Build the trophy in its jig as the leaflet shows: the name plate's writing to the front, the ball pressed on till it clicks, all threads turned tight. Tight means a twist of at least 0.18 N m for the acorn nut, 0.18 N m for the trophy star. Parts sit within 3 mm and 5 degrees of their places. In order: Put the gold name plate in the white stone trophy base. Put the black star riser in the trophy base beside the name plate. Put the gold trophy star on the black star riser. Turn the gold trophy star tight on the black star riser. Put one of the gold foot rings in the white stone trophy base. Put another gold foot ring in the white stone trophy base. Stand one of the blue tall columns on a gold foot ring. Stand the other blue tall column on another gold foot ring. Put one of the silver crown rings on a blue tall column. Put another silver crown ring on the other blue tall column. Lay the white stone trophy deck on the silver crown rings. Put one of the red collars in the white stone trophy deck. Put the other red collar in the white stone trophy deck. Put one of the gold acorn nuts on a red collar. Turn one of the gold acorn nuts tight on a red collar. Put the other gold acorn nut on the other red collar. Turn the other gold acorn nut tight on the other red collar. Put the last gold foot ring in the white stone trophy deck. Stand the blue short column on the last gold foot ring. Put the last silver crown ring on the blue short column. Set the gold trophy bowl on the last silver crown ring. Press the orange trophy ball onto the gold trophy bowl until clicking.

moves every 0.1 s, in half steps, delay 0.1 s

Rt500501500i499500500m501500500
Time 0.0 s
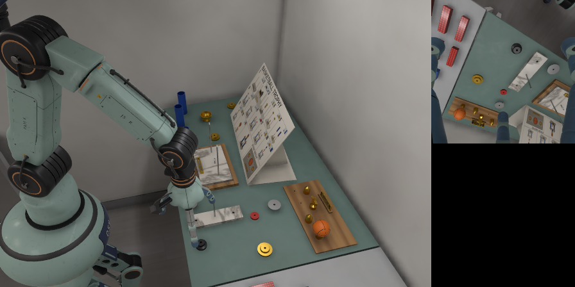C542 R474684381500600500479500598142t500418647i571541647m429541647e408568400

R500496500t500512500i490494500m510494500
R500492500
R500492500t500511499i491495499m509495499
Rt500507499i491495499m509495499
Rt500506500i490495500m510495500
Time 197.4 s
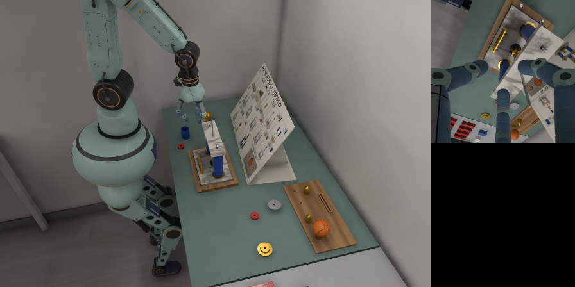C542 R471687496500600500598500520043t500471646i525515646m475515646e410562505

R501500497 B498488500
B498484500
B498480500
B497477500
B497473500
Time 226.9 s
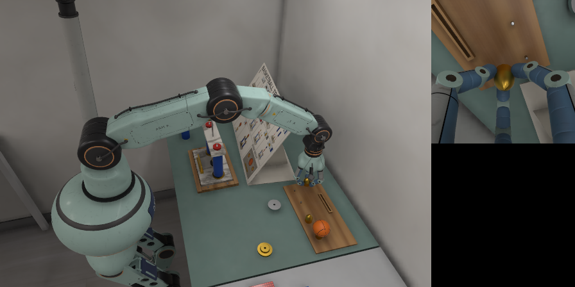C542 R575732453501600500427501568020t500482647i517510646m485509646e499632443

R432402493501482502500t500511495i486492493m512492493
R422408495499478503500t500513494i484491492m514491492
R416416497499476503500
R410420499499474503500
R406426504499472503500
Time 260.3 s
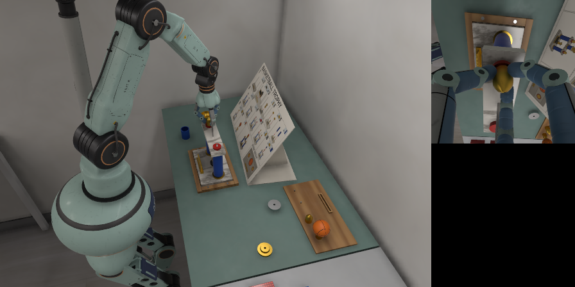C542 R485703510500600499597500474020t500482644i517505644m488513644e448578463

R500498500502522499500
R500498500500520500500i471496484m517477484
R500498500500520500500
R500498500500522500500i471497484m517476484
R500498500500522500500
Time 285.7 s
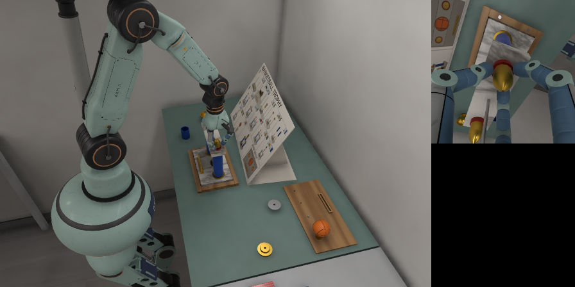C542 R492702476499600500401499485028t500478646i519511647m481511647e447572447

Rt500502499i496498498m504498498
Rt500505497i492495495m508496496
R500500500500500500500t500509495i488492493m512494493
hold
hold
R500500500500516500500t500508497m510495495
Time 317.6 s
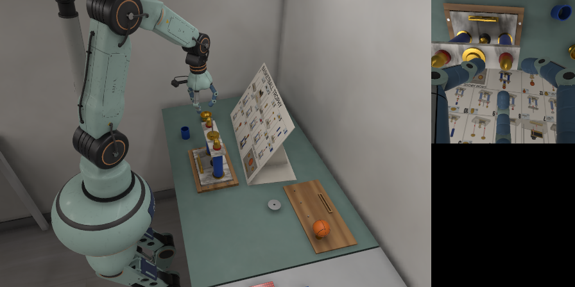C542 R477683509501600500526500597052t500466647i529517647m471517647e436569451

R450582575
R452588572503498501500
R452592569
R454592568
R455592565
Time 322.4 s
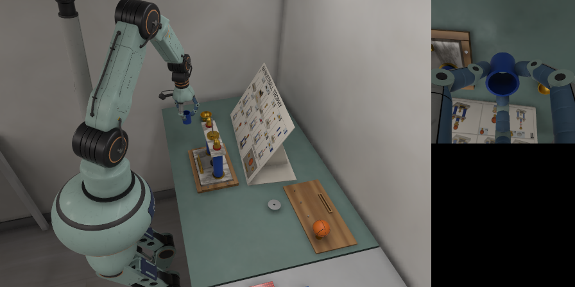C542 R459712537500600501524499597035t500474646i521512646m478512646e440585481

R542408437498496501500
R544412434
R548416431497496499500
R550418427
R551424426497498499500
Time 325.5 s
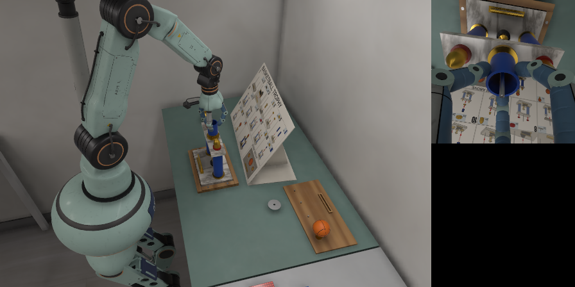C542 R488694493500600500517500599035t500475646i521513646m477512646e443571450

R500504500t500506498i491495496m509495496
R500510500
R500512500
R500510500
R500510500
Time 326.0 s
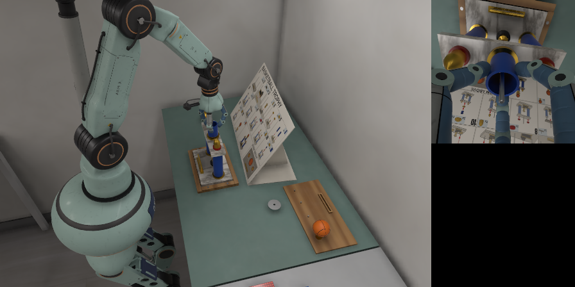C542 R488696493500600500517500599035t500474646i521513646m477512646e444572451

R500510500
hold
R500500500t500508497i490494496m511495496
Rt500509496i488493495m512494495
hold
Rt500509497
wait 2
Ri489493495m512494496
Rt500504499i495497498m506497498
Rt500499500i501500500m499500500
R500500500t500498500i502501500m498501500
Rt500496500i504502500m496502500
hold
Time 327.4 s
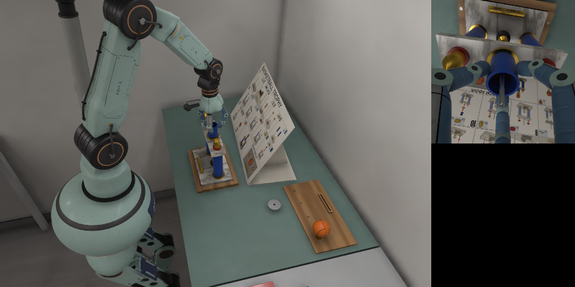C542 R488697493500600500517500599039t500473646i523513646m475513646e444572452

Ri503502500m498501500
Rt500498500i503502500m499501500
Ri502501500
Rm499501500
Rt500499500
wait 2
R500482500t500494500i506503500m495504500
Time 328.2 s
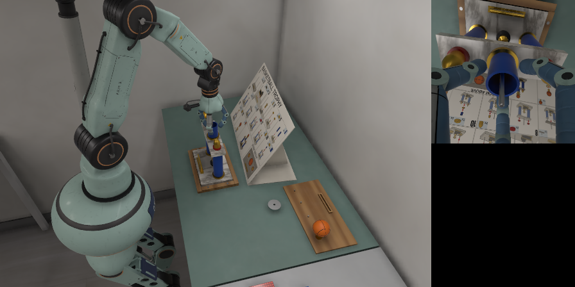C542 R488697493500600500517500599047t500468646i527516646m472515646e444572452

R500460500
R499438498
R499426498m498501500
R505434494
R515450487
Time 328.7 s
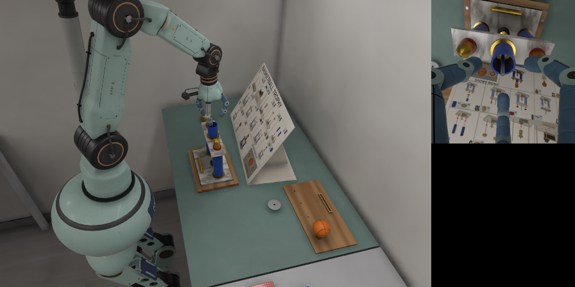C542 R488682493501600500517500599059t500463646i533519646m468519646e438568446

R533474470
R551496453498498501500
R565520439
R574538430500496500500
R577552425
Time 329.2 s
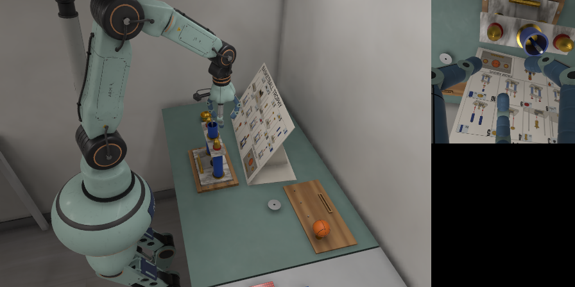C542 R500680481499600500515500599060t500463646i533519646m467519646e439568443

R576560424499496498500
R574566428499494498500
R574568430499494498500
R571572430499496498500
R569576431499496498500
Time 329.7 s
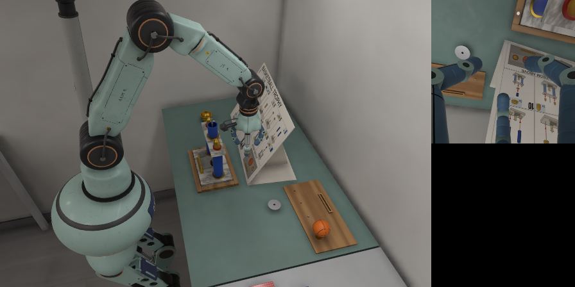C542 R521697461499600500510500599060t500463646i533519646m467519646e457576442

R569582434499494498500
R565584439
R560586442498496497500
R551582451
R541576460499498498500
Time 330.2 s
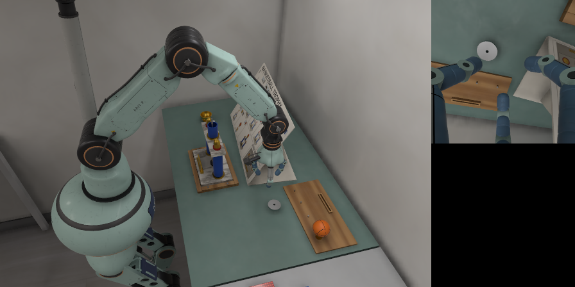C542 R538719444499600500506500600060t500463646i533519646m467519646e477592438

R529566471499498498500
R516552484
R507538493
R503520498
hold
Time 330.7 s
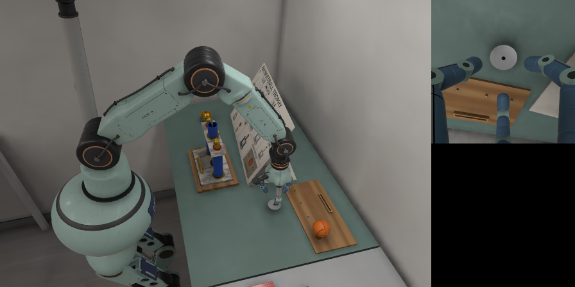C542 R544734438499600499505501600060t500463646i533519646m467519646e488605436

hold
hold
R498520501
R499544503502498499500
R499556503
R500554500
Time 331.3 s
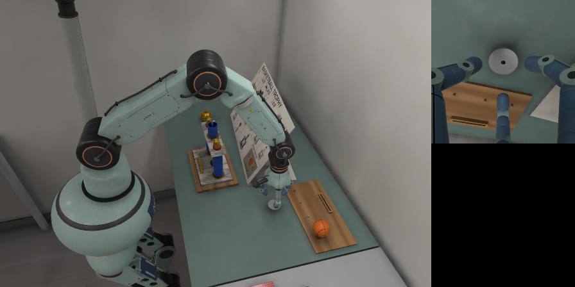C542 R544739439500600500505500600060t500463646i533519646m467519646e490608436

R500544500
R500528500
R498514501
R498506501
hold
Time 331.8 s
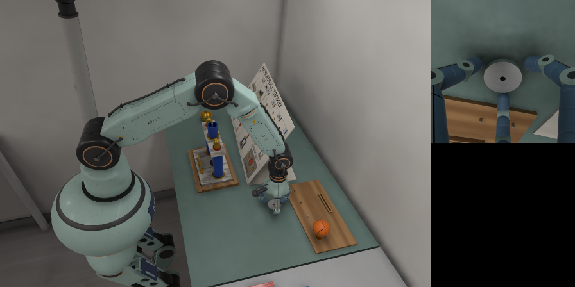C542 R544749439500600500505500600060t500463646i533519646m467519646e494615436

Rt500504500i496498500m504498500
hold
Rt500504500i496498500m504498500
Rt500504500i496498500m504498500
Rt500504500i496498500m504498500
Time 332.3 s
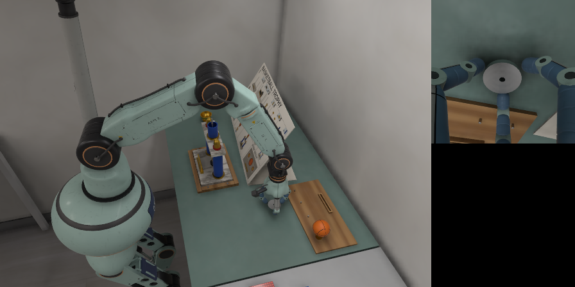C542 R544749439500600500505500600052t500466646i530517646m471517646e494615436

Rt500504500i496498500m504498500
Rt500504500i496498500m504497500
Rt500499500i499500500m500499500
Rt500504499i495497498m506496498
Rt500508498i489494496m511494496
Rt500511496i487492494m514492494
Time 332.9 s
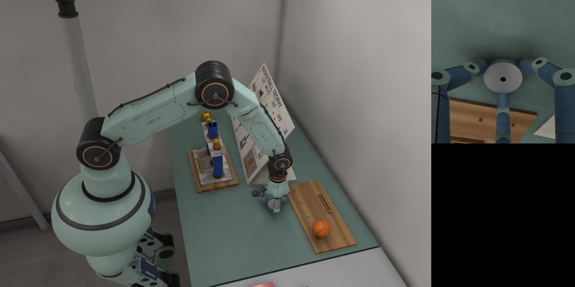C542 R544749439500600500505500600045t500469646i526515647m474515647e494615436

hold
hold
R500480500i488493496
R498454501
R491426508
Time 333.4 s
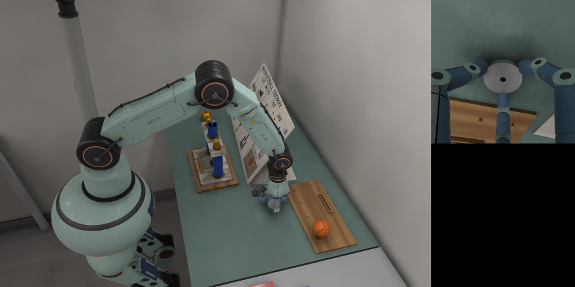C542 R544747439500600500505500600042t500471646i525514646m475515646e493614436

R482408520
R469400533
R458394545501502502500
R450398554
R443404558
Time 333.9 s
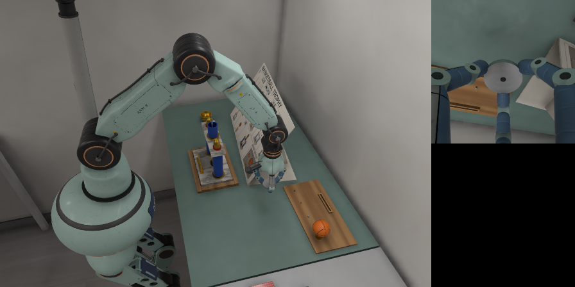C542 R537722446501600500505500600042t500471646i526514646m476515646e480595439

R439410563
R435414568
R433418572
R433422572
R428424576
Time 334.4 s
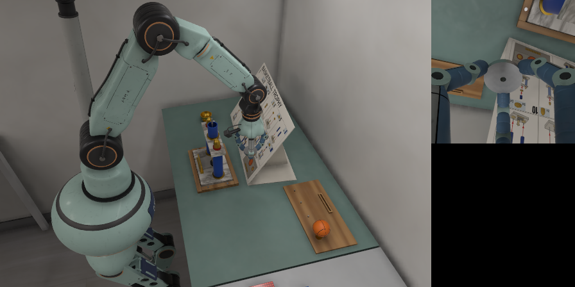C542 R520698464501600500506500600042t500471646i526514646m476515646e458577443

R426430577i487494495m511492496
R426436577
R431444573
R439458566
R446470556501502502500
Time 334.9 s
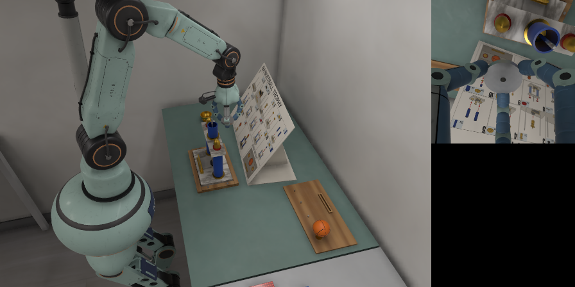C542 R501679484501600500505500600042t500471646i525515646m475514646e440569444

R460488541
R473504528
R487506516
hold
hold
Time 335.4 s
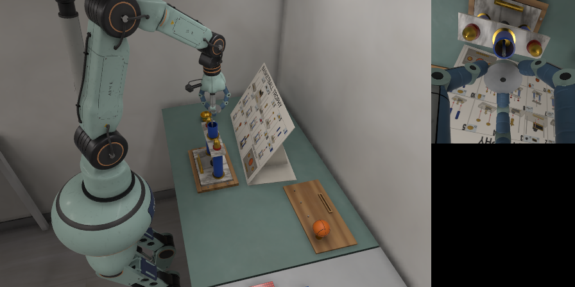C542 R491676494501600500506500600042t500471646i525515646m475514646e436568445

hold
R500502500
R497506499i488492495m513493495
R495508496
R495506496
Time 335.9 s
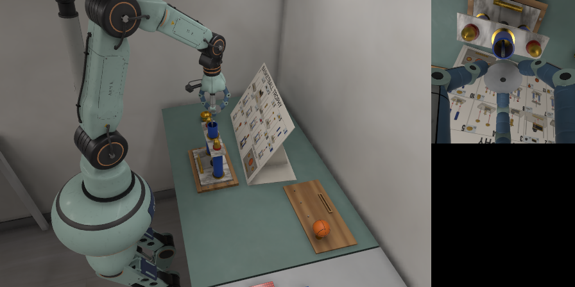C542 R491677494500600500506500600042t500471646i525515646m475514646e437568445

R495506496
R493506497498500501500
R493506497
R494506499
R496508498
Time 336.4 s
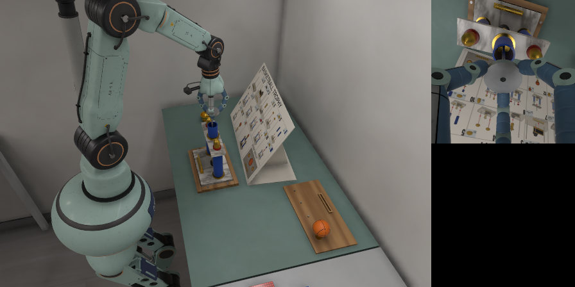C542 R489678493500600500506500600042t500471646i525514646m475515646e436568445

R496508498
R496508498
R497508499
R500508500
R500510500
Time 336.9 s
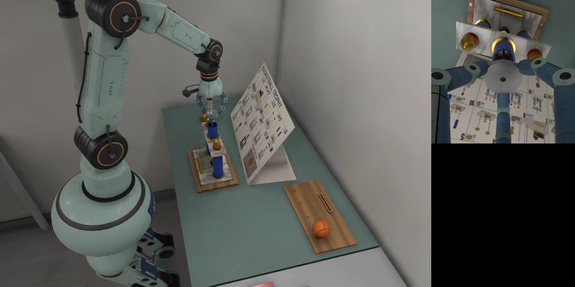C542 R488681493500600500506500600042t500471646i525514646m475515646e437568445

R500510500
R500508500
R500508500
R500508500
R500508500
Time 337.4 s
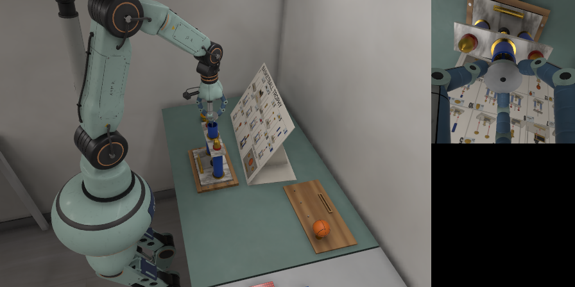C542 R488683493500600500506500600042t500471646i525514646m475515646e438568446

R500510500i487494496m512491495
hold
R500502500
hold
hold
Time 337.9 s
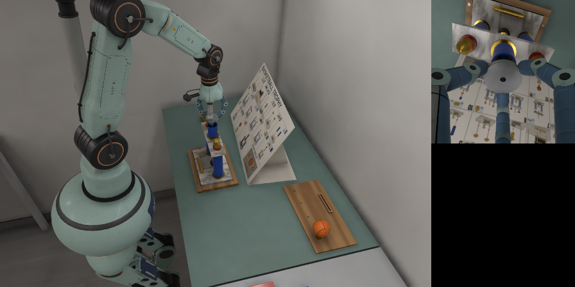C542 R488685493500600500506500600042t500471646i525515646m475514646e439569447

R500520500
R500540500
R500538500i488492495m513493495
R500528500
R499514498
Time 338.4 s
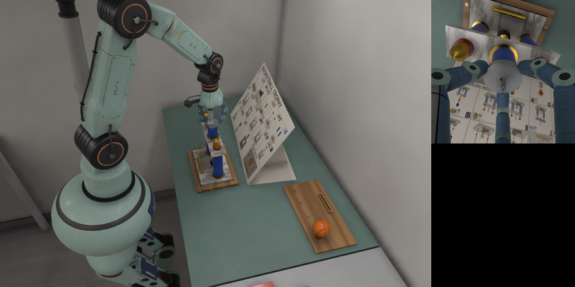C542 R488692493500600499506501600042t500471646i525514646m475514646e442570449

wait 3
R500502500t500505499i494497498m506496498
R500500500t500501500i499500500m500500501
Rt500498500i502501500m498501500
Rt500496500i503502500m497502500
Rt500496500i503502500m497502500
hold
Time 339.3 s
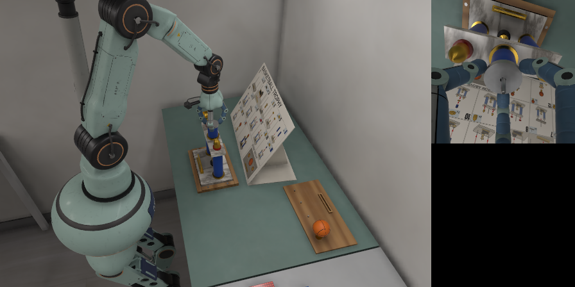C542 R488693493500600500506500600048t500468646i528516646m473516646e442571450

R500496500t500495500i505503500m495503500
R500480500t500492500i508505500m492504500
R499458503
R500438510m495503500
R497428521t500498500
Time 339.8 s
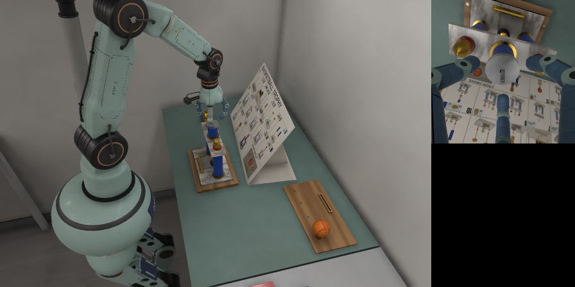C542 R488686493500600500506500600066t500459646i535520646m465520647e440569448

R495440542
R492464563
R489500590
R487528606
R485548609501500502500
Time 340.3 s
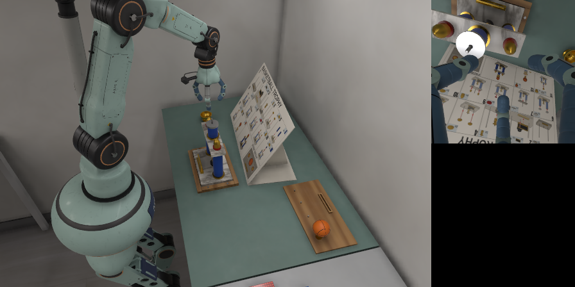C542 R486677510500600499506501600068t500458646i537521646m464521647e438570451

R485562609
R484572605
R484580605
R486582599
R486584597
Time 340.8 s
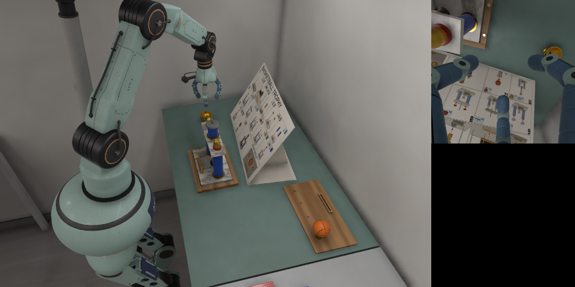C542 R482695539499600499506501600068t500458646i537521646m464521647e446583474

R488586596
R488588596
R488584588
R488582581
R490574570
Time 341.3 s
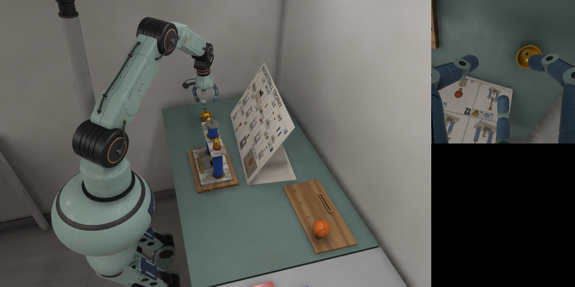C542 R479718565499600499506501600068t500458646i537521646m464521647e450606497

R493560558
R497544541
R496532527
R497516514
hold
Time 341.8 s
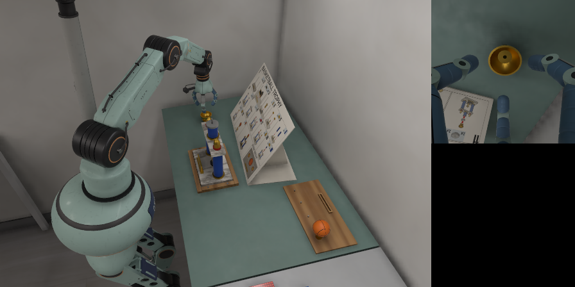C542 R477731577499600499506501600068t500458646i537521646m464521647e449625507

hold
R502500499
R503504501
R504520502
R504538502
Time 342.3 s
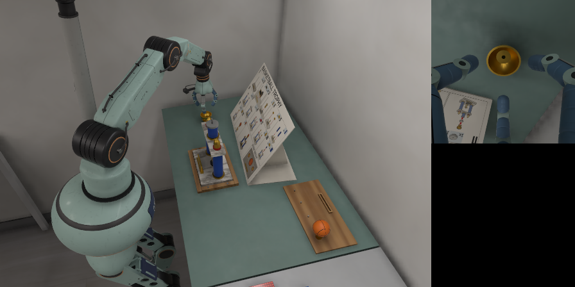C542 R478732577499600500506500600068t500458646i537521646m464521647e449626507

R503548501
R501548502502500499500
R500542500
R500528500
R500514500
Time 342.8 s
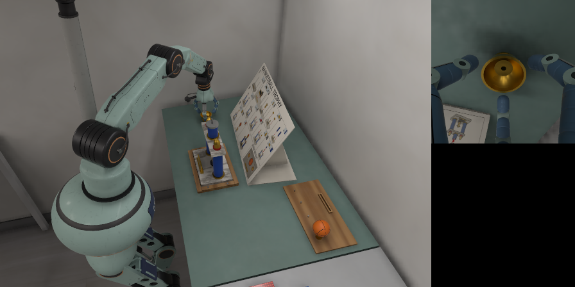C542 R478744578500600500506500600068t500458646i537521646m464521647e450634510

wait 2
Rt500504500i496498500m504497500
hold
Rt500504500i496498500m504497500
Rt500504500i496497500m504498500
Rt500504500i496497500m504498500
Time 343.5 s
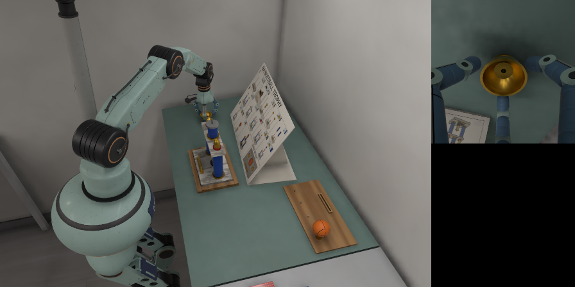C542 R478745578500600500506500600061t500462646i533520646m467519647e450635510

Rt500504500i496498500m504498500
Rt500504500i496498500m504498500
Rt500499500i500501500m501499500
Rt500502500i496498499m504498499
Rt500506498i492495497m509495497
Rt500509498i488493496m512493496
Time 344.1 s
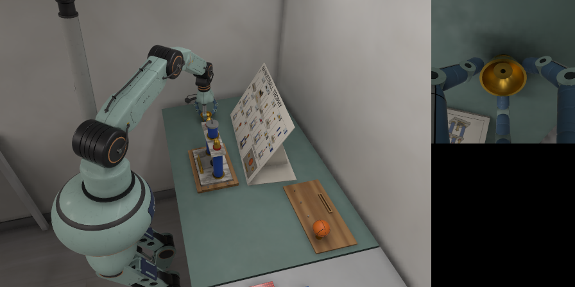C542 R478745578500600500506500600053t500465646i530517646m471517647e450635510

hold
hold
Ri490495497
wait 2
R500482500
R501460497
R503438483
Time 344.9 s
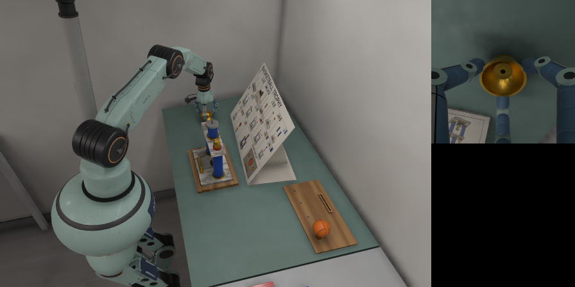C542 R478743578500600500506500600050t500466646i529516646m472516646e450634510

R506424467
R512414446
R513410431
R516412421
R516416414
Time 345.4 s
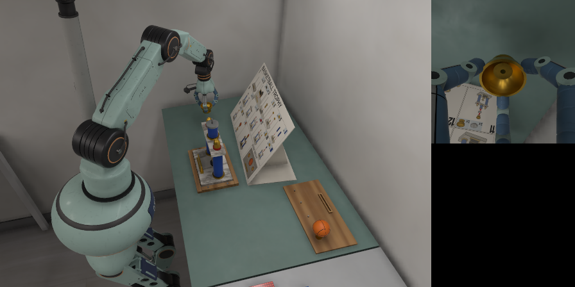C542 R480722567500600501506499600050t500466646i529516646m472516646e450612500

R517420411
R517422411
R519422407
R519426407
R518428406
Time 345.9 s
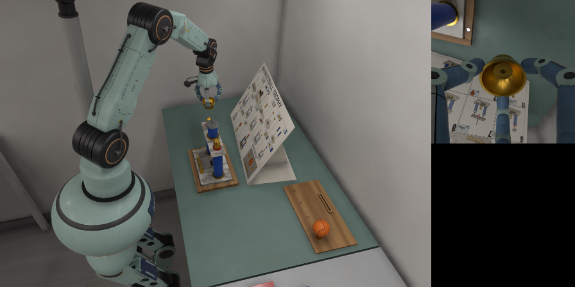C542 R484700542500600501506499600050t500466646i529516646m472516646e449588480

R518430403
R518434403
R518434403497502499500
R520440404
R517448411
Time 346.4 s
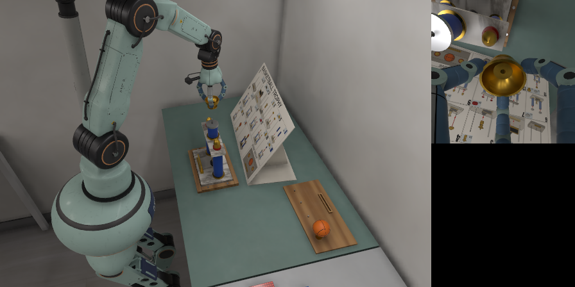C542 R489681516500600501507499600050t500466646i529516646m472516646e442573457

R516458421
R515470434
R511488452
R508500466
R505504482498500501500
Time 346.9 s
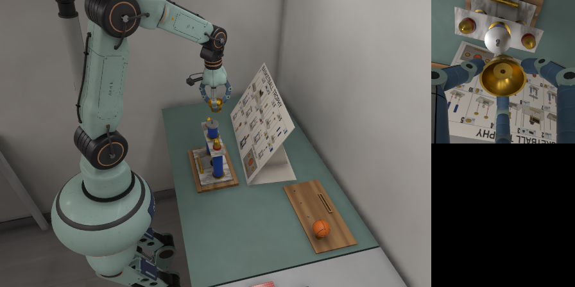C542 R493672496500600501507499600050t500466646i529516646m472516646e436567444

hold
hold
hold
R497500499
R494504499t500508498i490496498
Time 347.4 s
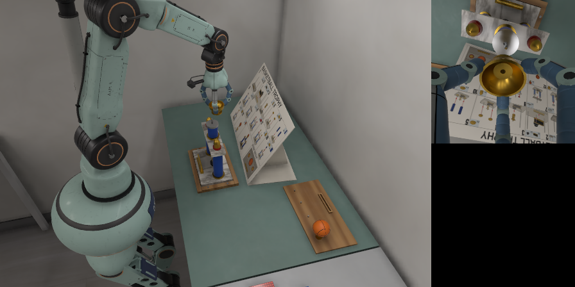C542 R493672494500600500507500600050t500466646i529516646m472516646e436567444

R493506500
R492506498
R492504498
R492504498
R492506498
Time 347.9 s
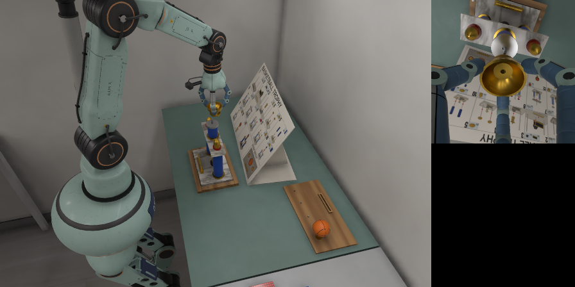C542 R491674494500600500507500600050t500467646i529517646m471516646e435567444

R492506498
R493506500
R493506500
R493508500
R494508499
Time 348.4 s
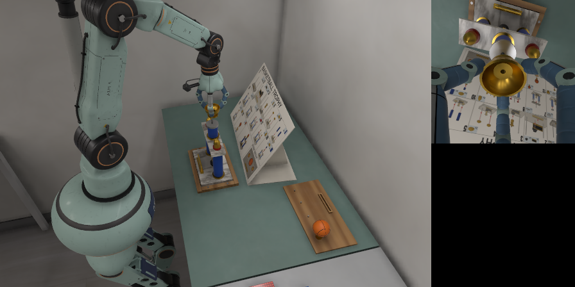C542 R489675493500600500507500600050t500467646i529517646m471516646e435567443

R497510499
R500510500
R500510500
R500510500499500498500
R500510500
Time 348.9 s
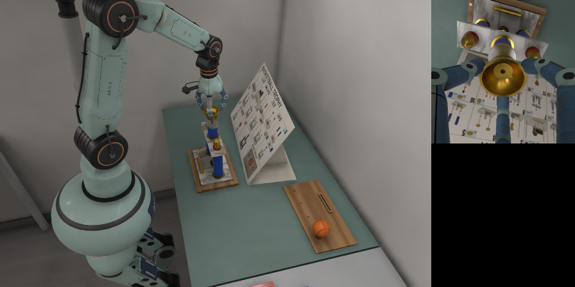C542 R488678493500600500507500600050t500467646i529517646m471516646e436567444

R500510500
R500512500
R500512500
R500510500
R500510500
